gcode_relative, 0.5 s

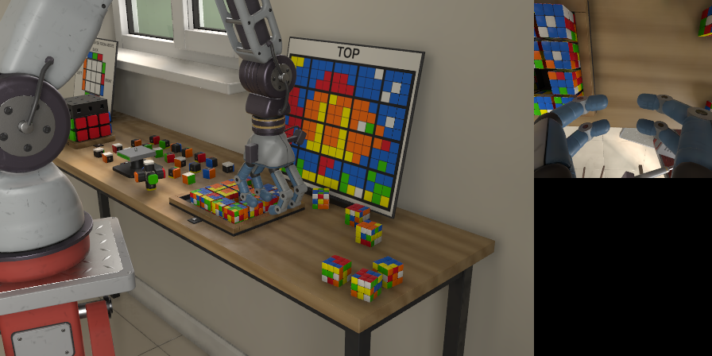R 421 -411 843, 0 0 -100, -91 -42 0, 34, tips 18 -25 130, 18 25 130, -18 25 130, -18 -26 131. Base. Camera -568 -62 1286, 89 -31 -34, -34 -94 -2

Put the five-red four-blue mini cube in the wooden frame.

G91 G1 X-128.0 Y-31.9 Z-6.2 A0.1 B-0.2 C1.9 S33.8
